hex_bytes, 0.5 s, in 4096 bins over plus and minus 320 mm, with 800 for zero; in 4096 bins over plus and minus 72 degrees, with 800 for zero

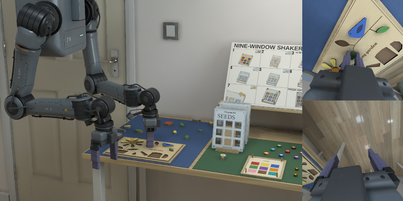R -172 656 1580, 0 100 0, -55 0 -84, 94. L -8 698 1872, 0 100 0, 8 0 -100, 17. Base. Camera 720, 0 26 97, 100 0 0

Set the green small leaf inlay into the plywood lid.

8008008008008008000008008017F6800800800A9D800800800
